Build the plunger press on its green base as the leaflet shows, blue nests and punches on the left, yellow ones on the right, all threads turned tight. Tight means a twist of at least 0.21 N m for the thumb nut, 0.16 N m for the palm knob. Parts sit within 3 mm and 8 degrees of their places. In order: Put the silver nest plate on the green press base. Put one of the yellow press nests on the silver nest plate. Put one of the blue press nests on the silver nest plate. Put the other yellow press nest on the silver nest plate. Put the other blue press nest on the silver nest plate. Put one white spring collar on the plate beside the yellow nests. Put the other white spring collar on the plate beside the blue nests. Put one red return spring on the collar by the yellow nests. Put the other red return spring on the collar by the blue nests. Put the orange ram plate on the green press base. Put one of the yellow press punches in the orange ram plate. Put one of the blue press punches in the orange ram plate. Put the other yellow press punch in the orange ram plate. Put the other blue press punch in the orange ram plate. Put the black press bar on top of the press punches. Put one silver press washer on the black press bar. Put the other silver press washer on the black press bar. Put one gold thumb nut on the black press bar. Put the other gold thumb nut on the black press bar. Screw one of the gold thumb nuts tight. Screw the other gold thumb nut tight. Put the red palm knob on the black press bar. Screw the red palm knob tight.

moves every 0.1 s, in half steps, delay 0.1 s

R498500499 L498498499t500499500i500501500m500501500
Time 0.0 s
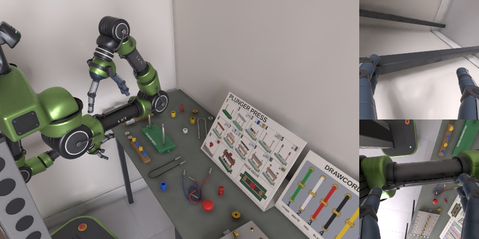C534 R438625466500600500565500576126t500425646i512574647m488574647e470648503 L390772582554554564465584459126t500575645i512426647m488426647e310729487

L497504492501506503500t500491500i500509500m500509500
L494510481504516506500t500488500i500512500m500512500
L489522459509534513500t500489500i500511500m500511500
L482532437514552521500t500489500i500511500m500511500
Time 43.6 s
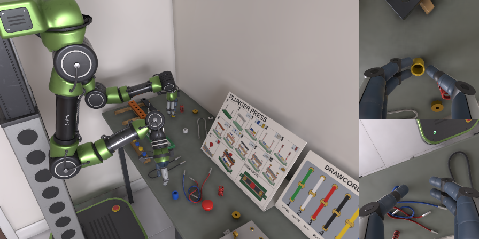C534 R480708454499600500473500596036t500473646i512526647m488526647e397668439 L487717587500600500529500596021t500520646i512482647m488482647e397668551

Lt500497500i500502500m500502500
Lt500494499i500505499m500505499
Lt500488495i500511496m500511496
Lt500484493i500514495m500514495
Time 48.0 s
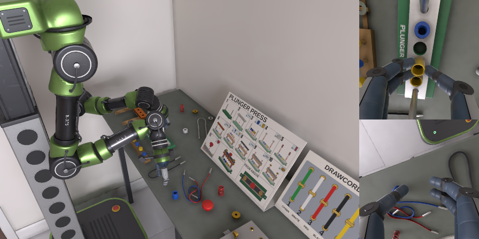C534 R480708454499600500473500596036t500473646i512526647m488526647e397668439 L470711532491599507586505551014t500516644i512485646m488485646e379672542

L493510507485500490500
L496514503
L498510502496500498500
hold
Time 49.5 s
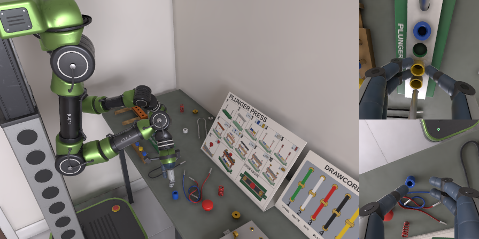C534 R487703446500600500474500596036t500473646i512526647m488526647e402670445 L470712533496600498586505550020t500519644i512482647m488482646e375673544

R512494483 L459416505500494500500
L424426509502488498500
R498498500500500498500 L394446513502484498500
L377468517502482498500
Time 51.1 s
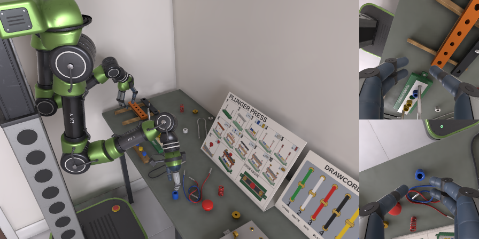C534 R491702442500600500474500597036t500473646i512526647m488526647e405671447 L431691572500600499562501579035t500527645i512474647m488474647e344669539

L501496524502496498500
hold
hold
hold
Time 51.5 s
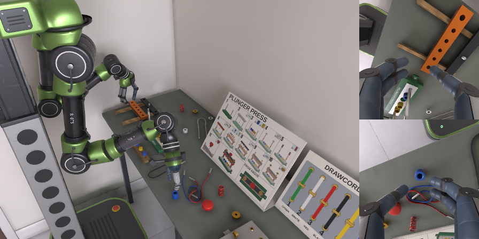C534 R491702442500600500474500597036t500473646i512526647m488526647e405671447 L431691578500600500559500581035t500527645i512474647m488474647e347670537

R498500500 L498502498
R498510500e500510500 L498510498e502510500
R498524500e502524500 L498524500e502524500
R500536500e502538500 L500536500e504538500
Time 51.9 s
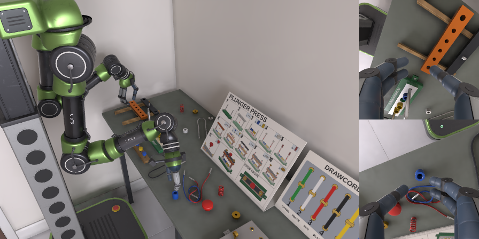C534 R491703442500600500474500597036t500473646i512526647m488526647e405671447 L431692578500600500559500581035t500527645i512474647m488474647e346670537

R500534500e502538500 L500536500e504538500
R500522500
hold
L498502500
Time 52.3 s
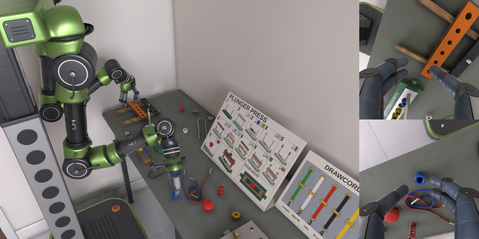C534 R491708442500600500474500597036t500473646i512526647m488526647e405677447 L431697578500600500559500581035t500527645i512474647m488474647e347676537

hold
hold
hold
R498516498t500502500i500498500m500498500
R498530498t500504499i500496499m500497499
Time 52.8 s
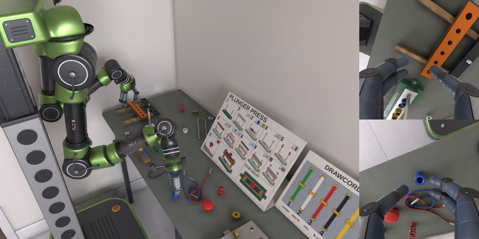C534 R491708442500600500474500597036t500473646i512526647m488526647e405677447 L431697578500600500559500581035t500527645i512474647m488474647e346676537

R498538498t500502500i500498500m500498500
R498536500t500505499i500496499m500496499
R498532500500502500500t500499500i500501500m500500501
R498526500t500499500i500501500
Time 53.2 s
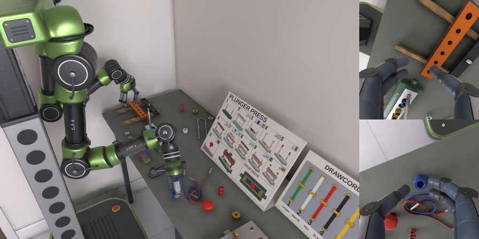C534 R491713442500600500474500597030t500476645i512523646m488523646e404677447 L431697578500600500559500581035t500527645i512474647m488474647e346676537

hold
hold
Rm500500499
hold
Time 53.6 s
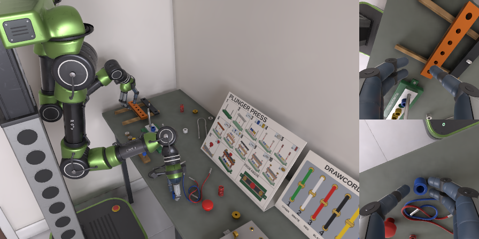C534 R491717442500600500475500597031t500476645i512523646m488523646e403677447 L431697578500600500559500581035t500527645i512474647m488474647e346676537

hold
Rt500504500i500496500m500495500
Rm500496500
Rt500504500i500496500m500496500
Rt500504500i500496500m500496500
Rt500504500i500496500m500496500
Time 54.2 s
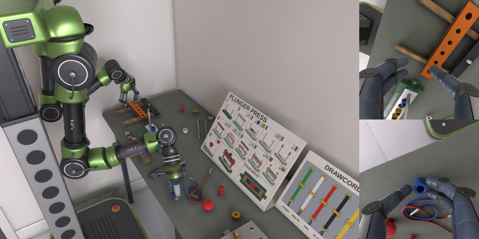C534 R491717442500600500475500597023t500480645i512520646m488519646e403677447 L431697578500600500559500581035t500527645i512474647m488474647e346676537

Rt500502500i500498500m500498500
Rt500511496i500491497m500491497
Rt500518492i500486495m500486495
hold
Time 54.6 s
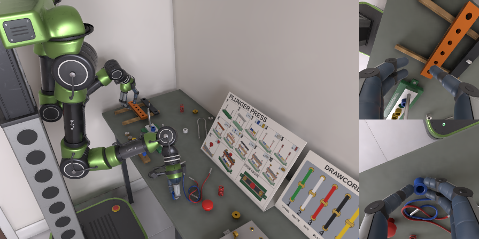C534 R491717442500600500475500597015t500484644i512516646m488516646e403677447 L431697578500600500559500581035t500527645i512474647m488474647e346676537

Rt500515494
Rt500513495
Ri500488496
R498486500t500512495i500489496
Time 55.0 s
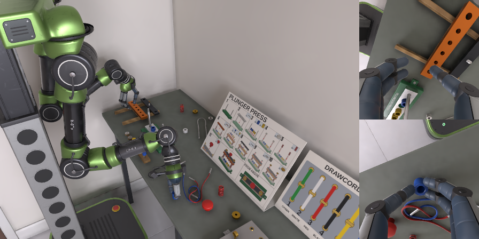C534 R491717442500600500475500597013t500485644i512515646m488516646e403677447 L431697578500600500559500581035t500527645i512474647m488474647e346676537

R498462500m500489496
R493436509500494500500
R481418526500484500500t500511496
R466424548500472500500i500490496
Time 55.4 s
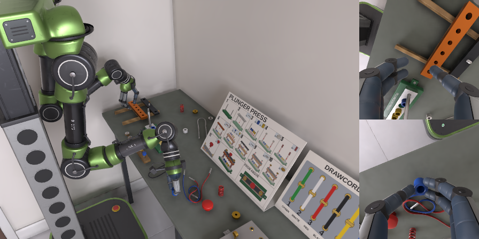C534 R491710442500600500473500596013t500485644i512515646m488516646e404677447 L431697578500600500559500581035t500527645i512474647m488474647e346676537

R452444567500462500500
R444468580502456502500
R439484585502454502500
R439494587502452502500
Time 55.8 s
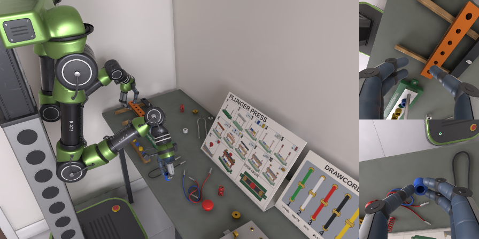C534 R483701454500600499453501588013t500485644i512515646m488515646e400676441 L431697578500600500559500581035t500527645i512474647m488474647e346676537

R439498587502452500500
R441498586502452500500
R441498588502452500500
R439498587502452502500
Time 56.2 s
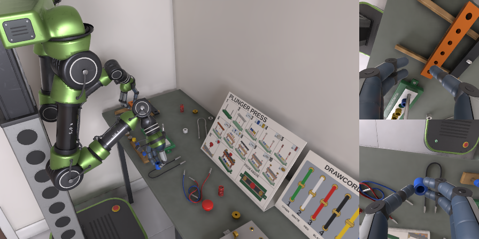C534 R473700468501600499431501572013t500485644i512515646m488515646e399674430 L431697578500600500559500581035t500527645i512474647m488474647e346676537

R439498587502452502500
R439498587502452502500t500510496i500491497m500490497
R439498589502452500500
R441498590502450500500
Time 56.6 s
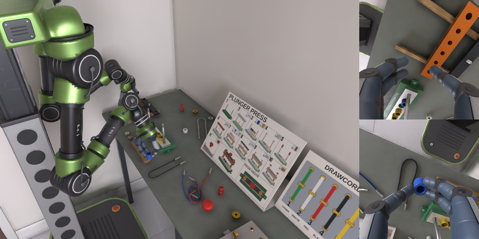C534 R463700483500600499413501550014t500485644i512515646m488515646e407673422 L431697578500600500559500581035t500527645i512474647m488474647e346676537

R445498588502450502500m500490496
R453498589502452502500
R463498590502452502500
R477498590502452500500
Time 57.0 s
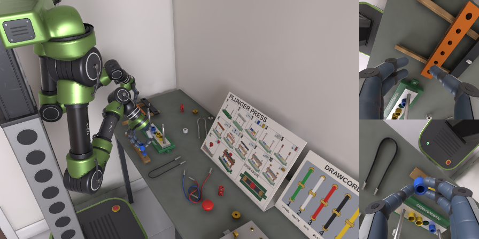C534 R454699498500600499403501524014t500485644i512515646m488515646e417675424 L431697578500600500559500581035t500527645i512474647m488474647e346676537

R491496590502452500500
R505496589502452500500
R519494591500452502500
R531496590500452500500
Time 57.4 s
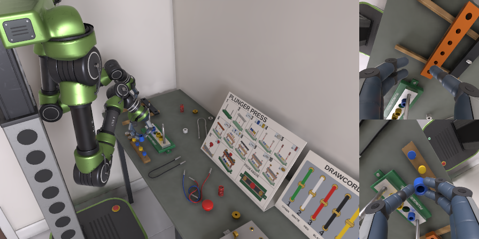C534 R453699513500600500400500496014t500485644i512515646m488515646e421678434 L431697578500600500559500581035t500527645i512474647m488474647e346676537

R544494590502452500500
R547500590502452500500t500509497
R552506589502452500500
R545520580502458500500
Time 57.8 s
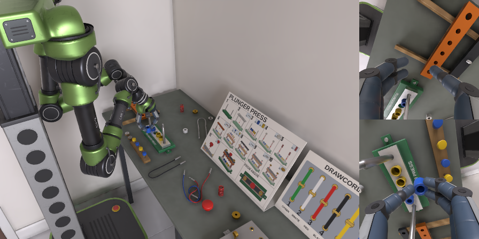C534 R460699529500600499405499468014t500485644i512515646m488515646e423679446 L431697579500600500559500581035t500527645i512474647m488474647e346676537

R537536563502466498500
R521540539502478498500i500492497m500492497
R510528517t500509497
Ri500493497
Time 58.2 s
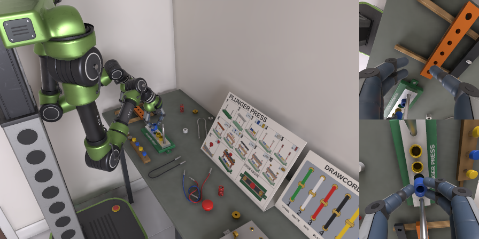C534 R466704539500600499413499451014t500484644i512515646m488515646e425679454 L431697579500600500559500581035t500527645i512474647m488474647e346676537

hold
hold
hold
R498508500494500497500
R498516502489500495500
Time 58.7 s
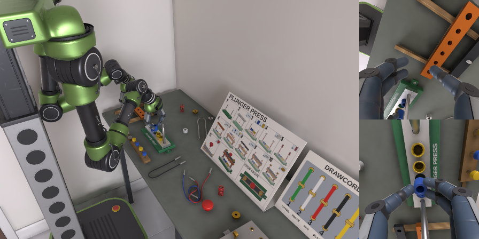C534 R466705539500600500413500450014t500484645i512515645m488515646e425679454 L431697579500600500559500581035t500527645i512474647m488474647e346676537

R496522503485500494500
R496522503485500494500
R496518502489500495500
R498514500494500497500
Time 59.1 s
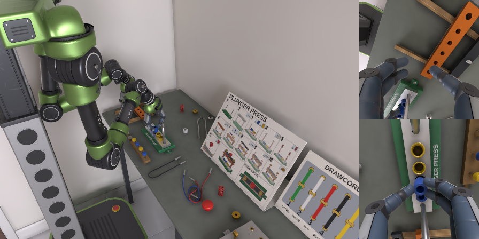C534 R466708540503600492413499450014t500484645i512515645m488515646e426679457 L431697579500600500559500581035t500527645i512474647m488474647e346676537

R498508498
R498506500
R498504500504500502500
R498504498507500505500
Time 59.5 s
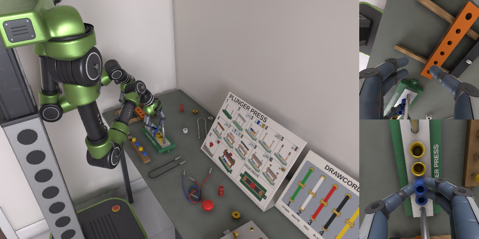C534 R466710540504599490413498450014t500484645i512515645m488515646e426679457 L431697579500600500559500581035t500527645i512474647m488474647e346676537

R501504494515500508500
R503506492519500510500
R503510492515500508500
R500512496509500505500
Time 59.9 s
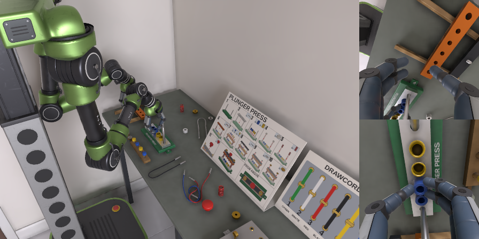C534 R466711540501600495413498450014t500484645i512515645m488515646e425679454 L431697579500600500559500581035t500527645i512474647m488474647e346676537

R498510496
hold
hold
hold
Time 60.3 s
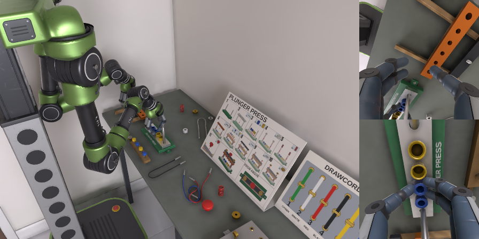C534 R466713539498600500414498450014t500484645i512515645m488515646e424679452 L431697579500600500559500581035t500527645i512474647m488474647e346676537

hold
Rt500507498i500494499m500494498
Rt500502499i500498499m500498499
Rt500499500i500501500m500501500
Rt500498500i500502500m500502500
Rt500497500i500503500m500503500
Rt500496500i500504500m500504500
Rt500491500i500508500m500508500
Rt500490501i500507501
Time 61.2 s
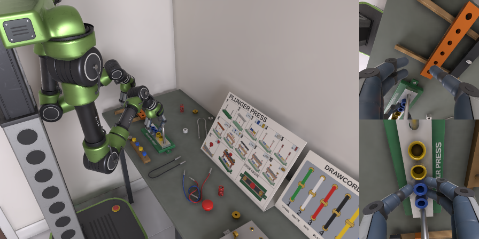C534 R466713539498600500414498450021t500481645i512518646m488519646e424679452 L431697579500600500559500581035t500527645i512474647m488474647e346676537

Rt500493501
Rt500498501
Ri500502500
Rt500501500
R498496500i500503501
R498480500i500501501
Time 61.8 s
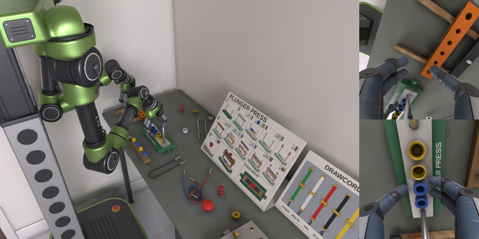C534 R466713539498600500414498450036t500472646i512525646m488525646e424679452 L431697579500600500559500581035t500527645i512474647m488474647e346676537

R502458500
R516438504i500499500
R535430508
R567454516500498498500m500501501
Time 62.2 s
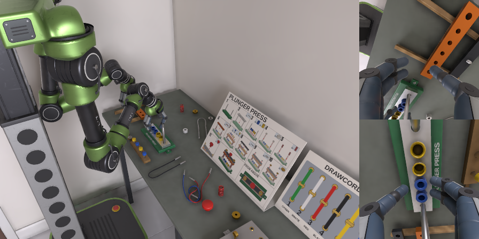C534 R467708539498600500414498450036t500473646i512526647m488525646e425679453 L431697579500600500559500581035t500527645i512474647m488474647e346676537

R592486523500496498500
R610516527
R613530530500496498500
R609534529500496498500
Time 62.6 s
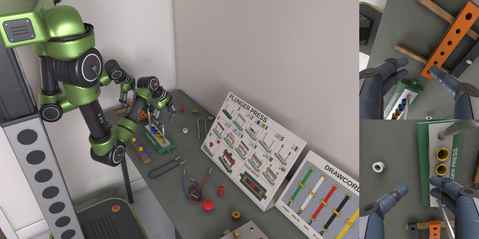C534 R480703543498600500414499449037t500473646i512526647m488526647e430678462 L431697579500600500559500581035t500527645i512474647m488474647e346676537

R602534526500496496500 L498498498
R584528520
R565522516
R539514509
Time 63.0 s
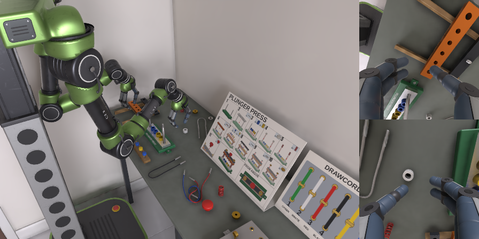C534 R498709548499600500415499447037t500473646i512526647m488526647e437676470 L431697579500600500559500581035t500527645i512474647m488474647e346676537

hold
hold
hold
hold
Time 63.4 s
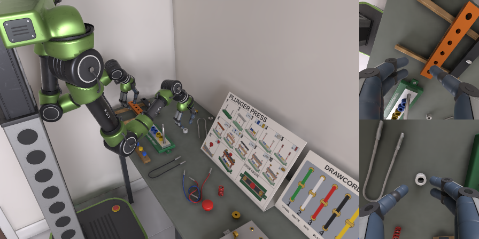C534 R503711549500600500415500447037t500473646i512526647m488526647e439675472 L431697579500600500559500581035t500527645i512474647m488474647e346676537

R498514498500498500500t500503499i500497499m500497499
R496528498t500508498i500493498m500494498
R496536498t500503499i500497499m500497499
R496534498t500507498i500494499m500494499
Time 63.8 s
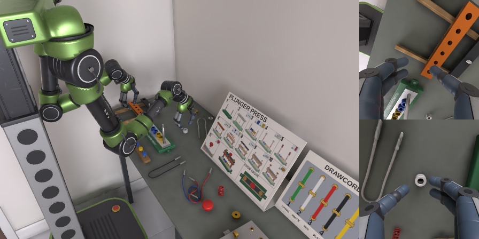C534 R503713549500600500416500446031t500476645i512523646m488524646e439675471 L431697579500600500559500581035t500527645i512474647m488474647e346676537

R498528500t500498501i500502501m500501501
R498524500500500498500
R498516500
hold
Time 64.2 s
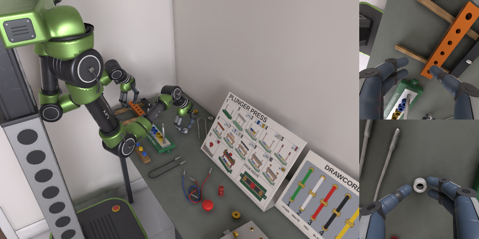C534 R503718549500600500416500446027t500478645i512522646m488522646e438676470 L431697578500600500559500581035t500527645i512474647m488474647e346676537

hold
Rt500499500
hold
R500498498
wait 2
R500498498
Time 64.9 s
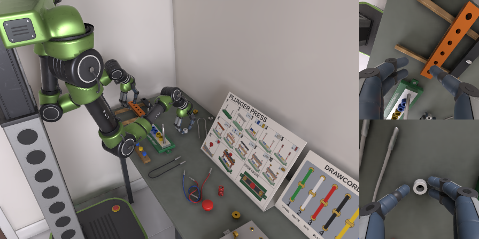C534 R503719549500600500416500446031t500475645i512523647m488523647e438676470 L431697579500600500559500581035t500527645i512474647m488474647e346676537

hold
R500498498
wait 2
Rt500504500i500495500m500495500
hold
Rt500504500i500495500m500495500
Rt500504500i500495500m500496500
